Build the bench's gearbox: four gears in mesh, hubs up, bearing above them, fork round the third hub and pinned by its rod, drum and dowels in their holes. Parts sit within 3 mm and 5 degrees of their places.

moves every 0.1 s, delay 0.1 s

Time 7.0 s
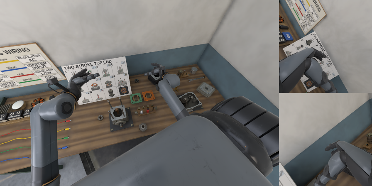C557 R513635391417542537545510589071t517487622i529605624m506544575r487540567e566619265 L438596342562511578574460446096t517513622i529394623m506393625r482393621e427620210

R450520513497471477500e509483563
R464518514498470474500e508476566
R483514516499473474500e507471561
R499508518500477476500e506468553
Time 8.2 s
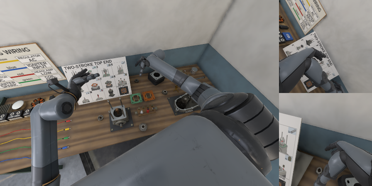C557 R496648403458589483477508597071t517487622i529605624m506544575r487540567e572598312 L438597342562511578574460446096t517513622i529394623m506393625r482393621e428620210

Rt500506502i499488502
R500502500t500512502i499484499
R500509500t500514501i499487497
R500519500t500510499i499490490
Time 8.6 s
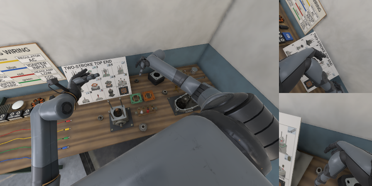C557 R496649404458589482477508597055t517496624i528590624m506544575r487540567e572598312 L438597342562511578574460446096t517513622i529394623m506393625r482393621e427620210

R500525500t500508494i499489486
R501528500t500511486i499489488
R500528500t500511486i500496494
R500528500t500510489i500497498
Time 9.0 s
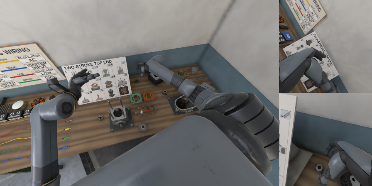C557 R496660404458589482477509597033t517511615i527576610m506544575r487540567e569601312 L438597342562511578574460446096t517513622i529394623m506393625r482393621e427620210

R500526500t500500502i500496499m500500499
R501523500t500496503i500499500
R501518499t500502498i500499500
R500514499t500503495
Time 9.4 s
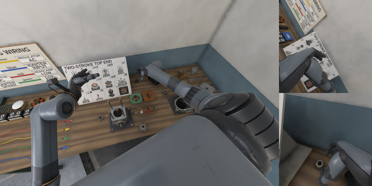C557 R497671404458589482477509597029t517513612i526574609m506544575r487540567e564602312 L438597342562511578574460446096t517513622i529394623m506393625r482393621e428620210

R500510500
R500506500t500502499
R500504500t500507499i499495499m500500499r500500499
R500503500t500501500i500500501
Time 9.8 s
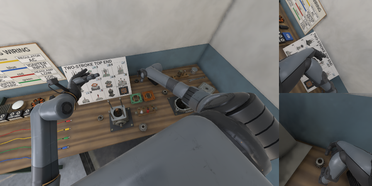C557 R496675404458589482477508597024t517518608i526573609m506544574r487540567e562603312 L438597342562511578574460446096t517513622i529394623m506393625r482393621e428620210

Rt500500501i500501500m500500501r500500501
Rt500498500r500500501
Ri500501500
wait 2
R495504502
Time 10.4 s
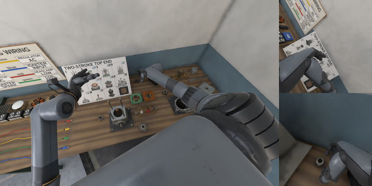C557 R496675404458589482477508597023t517519607i526574609m506544575r487540567e561603312 L438597342562511578574460446096t517513622i529394623m506393625r482393621e427620210

R490509504
R489512502
R491514499t500502500i500497500
R494511499t500504500i500495500
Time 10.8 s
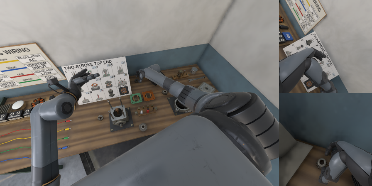C557 R493679404458589482477509597023t517519607i526574609m506544575r487540567e556603313 L438597342562511578574460446096t517513622i529394623m506393625r482393621e428620210

R496507499t500504500i500495500
R499504499t500504500i500495500
Ri500495500
Ri500495500
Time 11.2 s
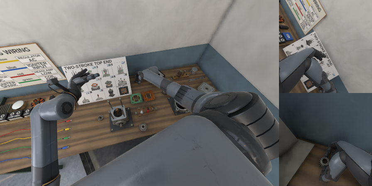C557 R491682404458589482477508597016t517523607i526568609m506544575r487540567e553603314 L438597342562511578574460446096t517513622i529394623m506393625r482393621e427620210

Ri500498499
Rt501507498i500493497m500500497r500500497
Rt501513496i499488494
R500500500m500500497r500500497
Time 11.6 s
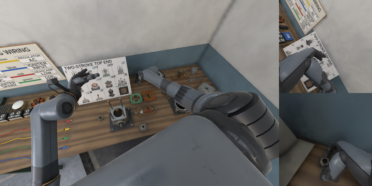C557 R491682404458589482477508597014t517524607i526565608m506544574r487540566e553604314 L438597342562511578574460446096t517513622i529394623m506393625r482393621e428620210

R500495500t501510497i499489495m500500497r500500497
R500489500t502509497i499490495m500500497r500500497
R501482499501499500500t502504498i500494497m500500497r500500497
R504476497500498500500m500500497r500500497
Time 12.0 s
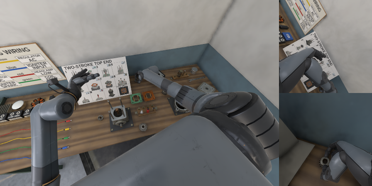C557 R491680404458589482477509597013t516526608i526565609m506544570r487540562e555604313 L438597342562511578574460446096t517513622i529394623m506393625r482393621e428620210

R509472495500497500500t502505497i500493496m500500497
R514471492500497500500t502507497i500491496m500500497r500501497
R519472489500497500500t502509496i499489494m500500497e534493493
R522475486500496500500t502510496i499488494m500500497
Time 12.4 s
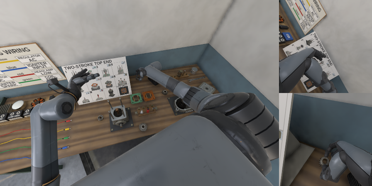C557 R495669402459589482474508596013t517526608i526566609m506544566r487541559e565603311 L438597342562511577574460446096t517513622i529394623m506393625r482393621e428620210

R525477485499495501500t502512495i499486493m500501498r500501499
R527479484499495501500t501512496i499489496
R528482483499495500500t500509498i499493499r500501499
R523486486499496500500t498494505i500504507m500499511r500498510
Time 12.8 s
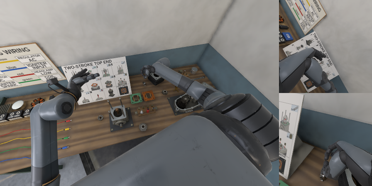C557 R506658396460589479468508594000t519538603i525552602m506545564r487542557e579599307 L438597342562511577574460446096t517513622i529394623m506393625r482393621e427620210

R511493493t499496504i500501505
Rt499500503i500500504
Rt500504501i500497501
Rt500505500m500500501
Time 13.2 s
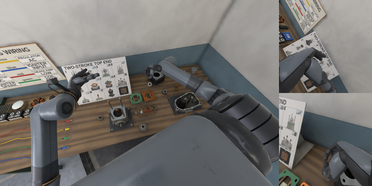C557 R512655392461589477465508593000t517536607i524553609m506544574r487540566e586596304 L438596342562511578574460446096t517513622i529394623m506393625r482393621e427620210

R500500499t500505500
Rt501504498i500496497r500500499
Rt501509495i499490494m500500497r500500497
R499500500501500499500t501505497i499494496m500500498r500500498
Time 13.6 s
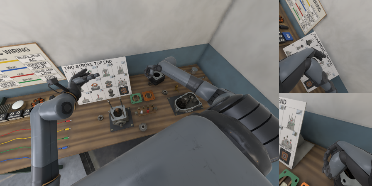C557 R512655392461589477465509593000t517540608i524551609m506544575r487540567e586596304 L438597342562511578574460446096t517513622i529394623m506393625r482393621e427620210

R498500499503499496500t500492502i501510501m500500499
R497501497504499493500t500477503i502526503m500500502r500500502
R496501496506499491500t501475503i503528503
R497503496507498489500t500481502i502519501
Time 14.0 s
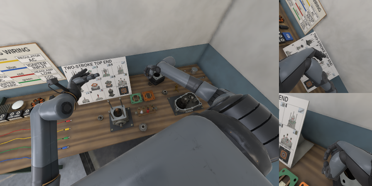C557 R512655391466592480464507593003t517533609i525560610m506544573r487540565e586596303 L438597342562511578574460446096t517513622i529394623m506393625r482393621e427620210

R497504497507498488500t500491499
R497504498507498489500
R498504498508498489500
R499505497508498488500
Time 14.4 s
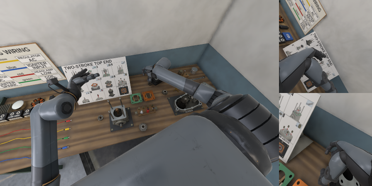C557 R511656390482598490463503593031t517514609i527579611m506544575r487540567e585597303 L438597342562511578574460446096t517513622i529394623m506393625r482393621e427620210

R500506498508498488500
R499506498508498488500
R500506499507498488500
R500507499507498488500
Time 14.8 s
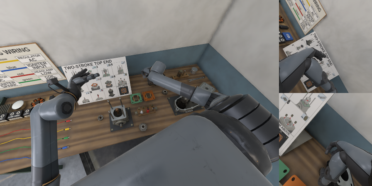C557 R511659390500600501460499592031t517514609i527579611m506544575r487540567e583600302 L438597342562511578574460446096t517513622i529394623m506393625r482393621e427620210

R501508499508498488500
R501508498508498488500
R501508498507498488500
R501509499507498489500
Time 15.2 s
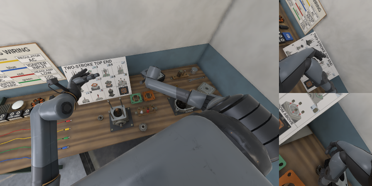C557 R512662390518597513457496590031t517514609i527579611m506544575r487540567e580602301 L438597342562511578574460446096t517513622i529394623m506393625r482393621e427620210

R502509500508498489500
R502509500508498488500
R502510500508498488500
R503510500507498488500
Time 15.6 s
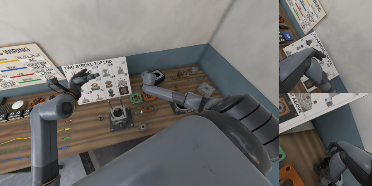C557 R513666390534591525454493588031t517514609i527579611m506544575r487540567e577605301 L438597342562511578574460446096t517513622i529394623m506393625r482393621e427620210

R503511500507498488500
R503512500508498488500
R503513501508498489500
R503512501507498490500
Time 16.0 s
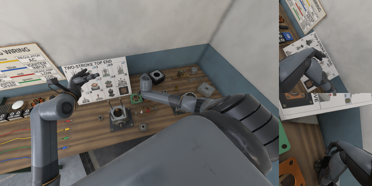C557 R515670390548580536450492586031t517514609i527579611m506544575r487540567e573607301 L438597342562511578574460446096t517513622i529394623m506393625r482393621e427620210

R504511501505498491500
R503509501504499493500
R501506501503499496500
R500503500502499498500
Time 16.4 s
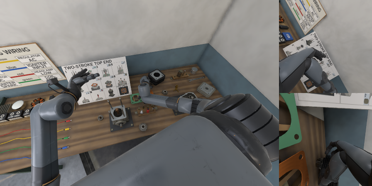C557 R516675391558569544447491584031t517514609i527579611m506544575r487540567e569608301 L438597342562511578574460446096t517513622i529394623m506393625r482393621e427620210

R501502500501500498500
hold
hold
hold
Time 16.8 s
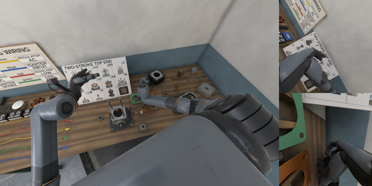C557 R517676391559567545446491584031t517514609i527579611m506544575r487540567e568609301 L438597342562511578574460446096t517513622i529394623m506393625r482393621e427620210

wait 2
R503504504
R506509508500499500500
R508511509
R509510507
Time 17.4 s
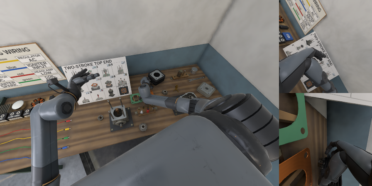C557 R518678393559567545445492583031t517514609i527579611m506544575r487540567e567609302 L438597342562511578574460446096t517513622i529394623m506393625r482393621e428620210

R507507505
R504505504
R502502502
hold
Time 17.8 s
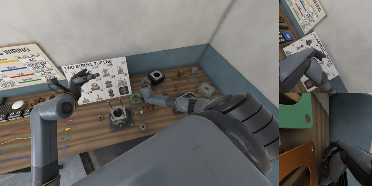C557 R521681396559567546445491583031t517514609i527579611m506544575r487540567e566608302 L438597342562511578574460446096t517513622i529394623m506393625r482393621e427620210

Rt500503499i500497499
Rt500505499i499495499
hold
Rt500505499i500497499
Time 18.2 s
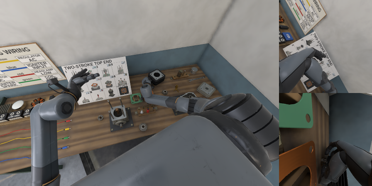C557 R521681396559567546445492583026t517517608i527576610m506544575r487540567e567608302 L438597342562511578574460446096t517513622i529394623m506393625r482393621e428620210

Ri499494499
Rt500503500
Rt500502500i499495500
Rt500499500i500499500
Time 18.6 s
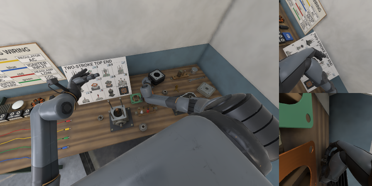C557 R521681396559566546445492583021t517520608i526571609m506544575r487540567e567608302 L438597342562511578574460446096t517513622i529394623m506393625r482393621e428620210

Rt501502499i500497499m500500498r500500498
Rt501505499i500495498m500500497r500500497
Rm500500497
Rt500507499i499493498m500500497r500500497
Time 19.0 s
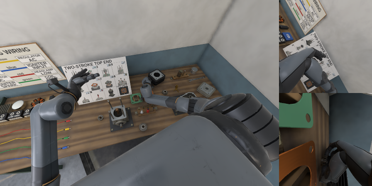C557 R521681396559566546445492583020t517520608i526570609m506544572r487540564e567608302 L438597342562511578574460446096t517513622i529394623m506393625r482393621e428620210

Rm500500497r500500497
Rt501507498m500500497r500500497
Rm500500497r500500497
hold
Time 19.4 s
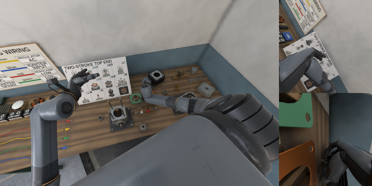C557 R521681396559566546445492583020t516521608i526570609m506544569r487540561e567608302 L438597342562511578574460446096t517513622i529394623m506393625r482393621e428620210

Rt501504499i500495498m500500497r500501497
Rm500500497
R500501500
Rm500501498r500501499
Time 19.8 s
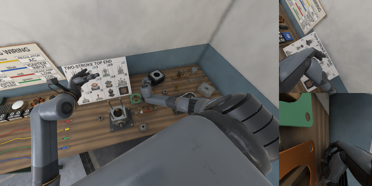C557 R521681396559567546445492583020t517521608i526570609m506544565r487541558e567608302 L438597342562511578574460446096t517513622i529394623m506393625r482393621e428620210

hold
hold
R497500498
R493499495t501505499i500494498
R489497493499501501500t501503499i500496499e498500501
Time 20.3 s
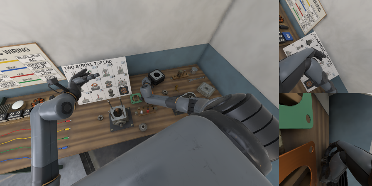C557 R520681395559567546445491583020t517521608i526570609m506545564r487542557e566608302 L438597342562511578574460446096t517513622i529394623m506393625r482393621e427620210

R487495493498502503500m500500502r500500501
R487494495496505506500r500500502
R490495497494507509500m500499503
R491494499493508510500
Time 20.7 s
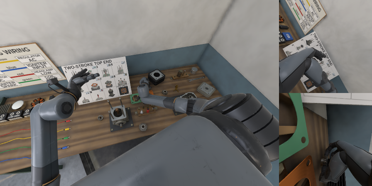C557 R515680392556573539450492586020t517521608i526571610m506545565r487542559e565609302 L438597342562511578574460446096t517513622i529394623m506393625r482393621e428620210

R492495500493508510500t500504499
R493495500494508510500i499495498m500500499r500500499
R494495500494508511500t501505499i500494498m500501498
R493496500495508511500t501506498i500493497r500500498
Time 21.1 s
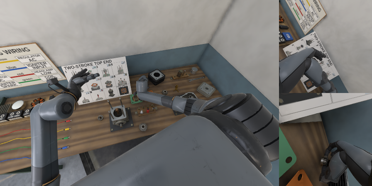C557 R512678392548584525462494592020t517521608i526571610m506544566r487542559e563610302 L438597342562511578574460446096t517513622i529394623m506393625r482393621e428620210

R494497500495508511500m500501498
R494496500495508511500r500501499
R495496501495508511500
R495497501496508512500
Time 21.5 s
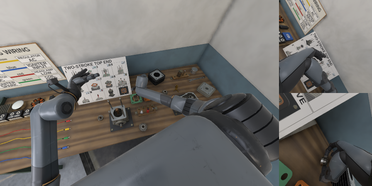C557 R509677391535593513474497597020t517521608i526570609m506545564r486543557e562610301 L438597342562511578574460446096t517513622i529394623m506393625r482393621e427620210

R494497500496508512500
R495497500496508512500
R495497501497508512500
R495498500498508511500
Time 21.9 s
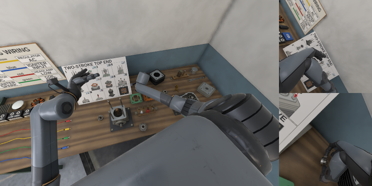C557 R506676391519598503487499599020t517521608i526570609m506545564r486543557e561611301 L438597342562511578574460446096t517513622i529394623m506393625r482393621e427620210

R495498500498508511500e500501498
R495498500498508512500
R495498501498508512500
R495499500498508512500
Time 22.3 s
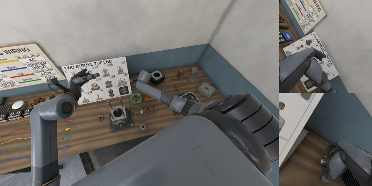C557 R503675391501600499499501600020t517521608i526570609m506545564r486543557e560612299 L438597342562511578574460446096t517513622i529394623m506393625r482393621e427620210

R495498500499508512500
R495499500500507513500
R495499500500507513500
R495499500500508512500
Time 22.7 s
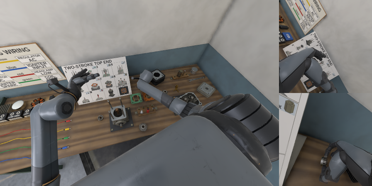C557 R500675392482598498510504599020t517521608i526570609m506545564r486543557e560614296 L438597342562511578574460446096t517513622i529394623m506393625r482393621e428620210

R494499500500508512500
R495500500500508512500
R495501500501508512500
R494501500502508512500
